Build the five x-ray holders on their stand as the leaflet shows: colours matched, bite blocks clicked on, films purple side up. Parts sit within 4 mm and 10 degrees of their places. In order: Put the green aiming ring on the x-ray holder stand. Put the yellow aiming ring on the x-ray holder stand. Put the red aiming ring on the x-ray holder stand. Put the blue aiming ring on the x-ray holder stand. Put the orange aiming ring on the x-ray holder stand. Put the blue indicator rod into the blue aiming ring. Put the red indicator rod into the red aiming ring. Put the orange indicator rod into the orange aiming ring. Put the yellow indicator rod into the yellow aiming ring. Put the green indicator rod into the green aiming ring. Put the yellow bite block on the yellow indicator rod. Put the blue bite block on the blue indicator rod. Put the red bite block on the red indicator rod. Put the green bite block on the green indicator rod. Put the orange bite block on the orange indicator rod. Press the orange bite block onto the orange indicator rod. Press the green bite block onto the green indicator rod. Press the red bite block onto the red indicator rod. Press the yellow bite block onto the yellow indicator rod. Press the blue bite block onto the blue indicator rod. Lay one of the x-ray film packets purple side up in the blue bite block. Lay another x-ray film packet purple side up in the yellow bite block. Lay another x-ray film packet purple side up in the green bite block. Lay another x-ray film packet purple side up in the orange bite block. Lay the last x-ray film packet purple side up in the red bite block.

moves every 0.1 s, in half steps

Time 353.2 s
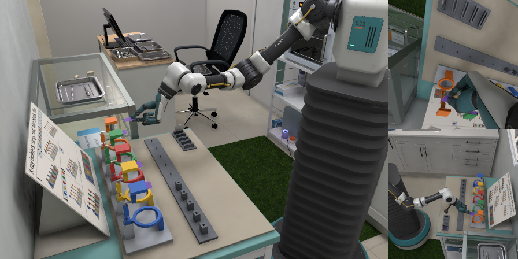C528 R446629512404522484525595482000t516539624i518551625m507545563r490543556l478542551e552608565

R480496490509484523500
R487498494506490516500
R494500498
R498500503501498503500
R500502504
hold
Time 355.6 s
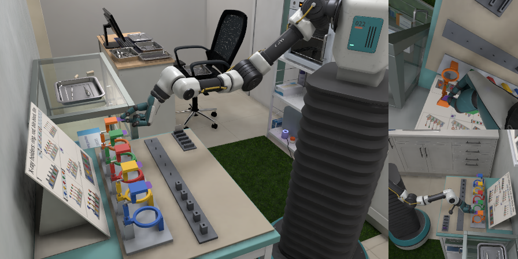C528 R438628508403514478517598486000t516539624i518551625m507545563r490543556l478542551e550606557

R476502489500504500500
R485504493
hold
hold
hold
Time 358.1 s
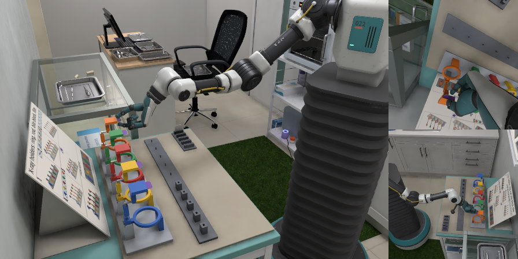C528 R435628506403514480517598486005t515532624i516561626m507543574r490540565l479539559e549604552

hold
hold
hold
hold
hold
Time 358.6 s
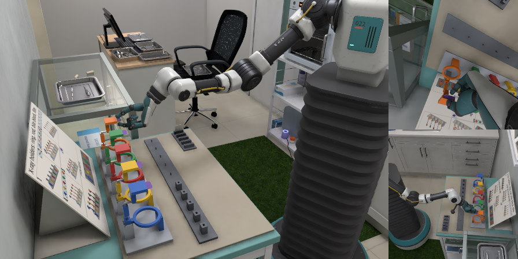C528 R435628506403514480517598486005t515532624i516561626m507544574r490540566l479539560e549604552

hold
hold
hold
hold
R517502511
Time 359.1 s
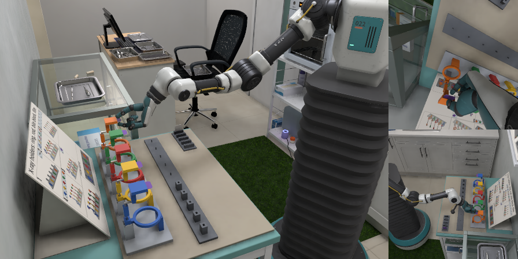C528 R435628506403514480517598486005t515532624i516561626m507544574r490540566l479539560e549604552

R533504519498502499500
R544508528495508490500
R540508530490514482500
R535510531487518475500
R529514533485520472500
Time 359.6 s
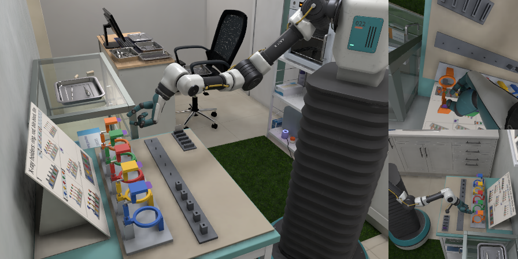C528 R445629512404525488527594478005t515532624i516561626m507544574r490540566l479539560e551607561

R529516533484522469500
R529514533483522468500
R529514533483522468500
R527514536483522470500
R528514534483522470500
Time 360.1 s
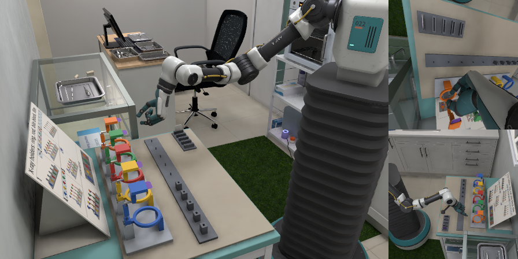C528 R452633519411546499542582461005t515532624i516561626m507544574r490540566l479539560e549604569

R528514534483522468500
R528514534483522468500
R525516535484522469500
R525516535483522470500
R527516536482522469500
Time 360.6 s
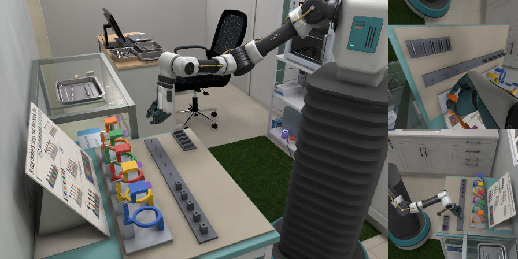C528 R460637527428569507552560440005t515532624i516561626m507544574r490540566l479539560e546599579

R527516536483520468500
R527516536483520468500
R527516536483522468500
R527516536484522469500
R527516536484522469500
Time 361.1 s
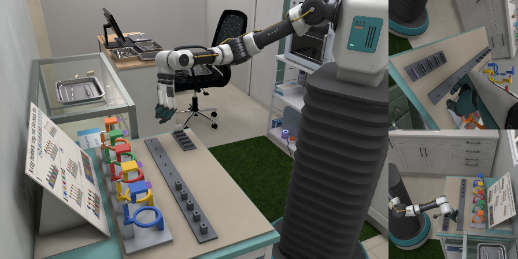C528 R466641534448585508553539425005t515532624i516561626m507544574r490540566l479539560e544591589

R527518536483522468500
R527518536482522469500
R527516536483520470500
R527516536484520469500
R527518536483522468500
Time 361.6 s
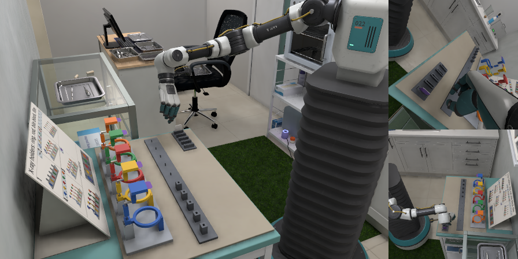C528 R474644542473596502545515412005t515532624i516561626m507544574r490540566l479539560e543584596

R527518536483522468500
R526520538484522469500
R524518537483520470500
R522518533486518474500
R516512527490514479500
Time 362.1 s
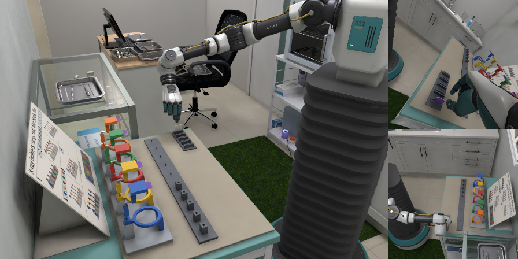C528 R481649550499600490528491404005t515532624i516561626m507544574r490540566l479539560e544581600

R512510519492510486500
R505506510495506492500
hold
hold
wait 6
R496504502
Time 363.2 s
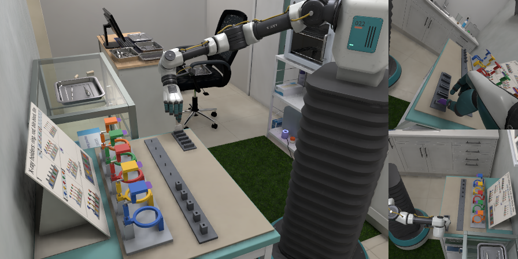C528 R483649551503599488524487404005t515532624i516561626m507544574r490540566l479539560e544581601

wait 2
R497504505
hold
R498504503
R498512503500498500500
R497526505500496500500
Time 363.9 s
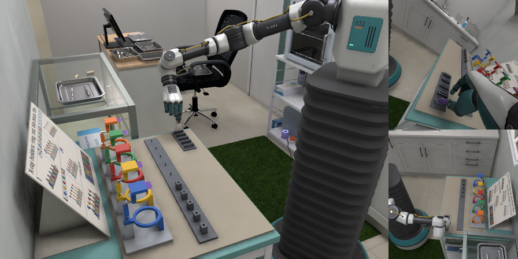C528 R483650551503599488524487404005t515532624i516561626m507544574r490540566l479539560e544581600

R495538504
R496540502499498497500
R496532502
hold
R497508505
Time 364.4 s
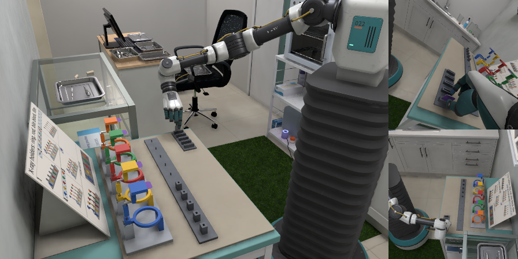C528 R483656551505599488525487404005t515532624i516561626m507544574r490540566l479539560e544587593

hold
Rt499504500i500495500
hold
Ri501494500
Rt501504501i501494500
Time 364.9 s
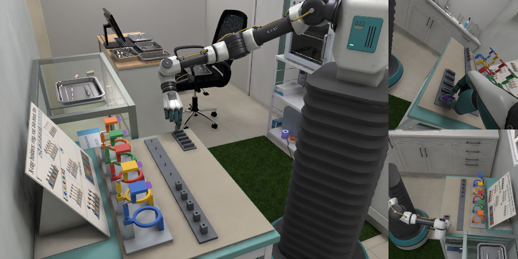C528 R483656551505599488525487404000t514536624i516556626m507544574r490540566l479539560e544587594

Rt501503500i501494499
Rt500504500i500496499
Rt500502499
Rt501507498i501494498m500500499r500500499l500500499
Rt501511496i502489496m500500497r500500497l501500497
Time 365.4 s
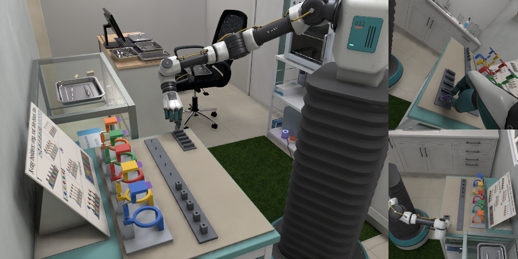C528 R483656551505599488525487404000t515538624i516553626m507544574r490540566l479539560e544587594

Rt501512496i502487495
R498500503m500500497r500500497l501501497
R498494503m500500497r500500497l501501497
R497486505m500500497r500500497
R495480504m500500497r500500497l500500498
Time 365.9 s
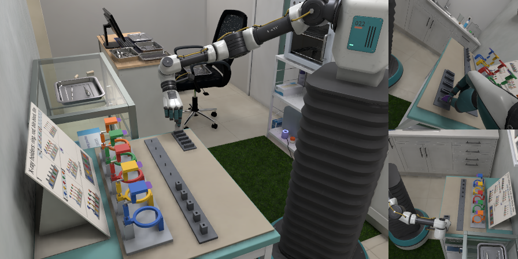C528 R483655551505599488525487404000t515540624i517551625m507544570r490540561l479540555e544586595

R495478504
R496476502m500500497r500501497l500500498
R498484503
Rm500500497l500501498
R498500503
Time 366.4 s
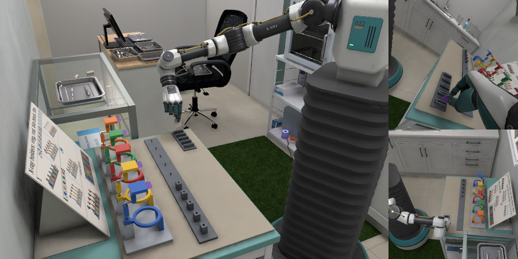C528 R483650551504599488526487404000t515540624i517551625m507544565r491541557l479540552e543582598

Rm500501498r499501499l500501499
hold
hold
R497502493501496506500r500502499l500501500
R495498482504492512500
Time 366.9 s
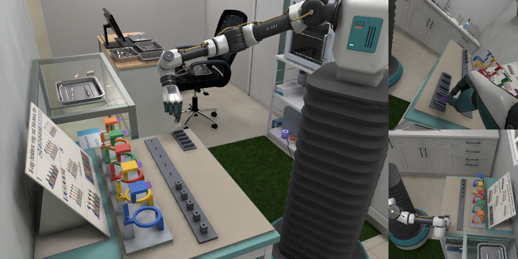C528 R483649551504599488526488404000t515540624i517551625m507545563r490542556l478541551e544582599

R493494467509486520500
R491492454511480524500
R490488444512478529500
R488488440513476532500
R489488443513476532500
